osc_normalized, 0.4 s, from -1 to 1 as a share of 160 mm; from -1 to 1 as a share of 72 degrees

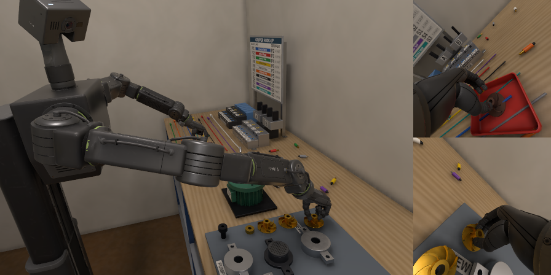R 705 -205 40, 0 0 -100, 100 0 0, 13, tips 13 24 104, 20 51 105, 5 50 105, -8 34 52, -17 33 47. L 485 463 68, 0 0 -100, -100 -1 0, 27, tips 12 -20 105, 20 -58 105, 5 -60 105, -9 -35 48, -18 -34 44. Base. Camera 285 -818 604, 17 91 -37, 97 -22 -9

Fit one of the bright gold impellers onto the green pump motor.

[-0.046, 0.060, 0.438, 0.000, 0.000, 0.000, 0.99, 0.000, 0.000, 0.000, 0.000, 0.000, 0.000, 0.000, 0.000, 0.000, 0.001, -0.001, -0.020, -0.004, 0.006, -0.020, -0.065, -0.395, 0.378, 0.000, 0.000, 0.000, 0.21, 0.000, 0.000, 0.000, 0.000, 0.000, 0.000, 0.000, 0.000, 0.000, 0.003, 0.009, 0.046, -0.001, -0.001, 0.015, 0.000, 0.000, 0.000]
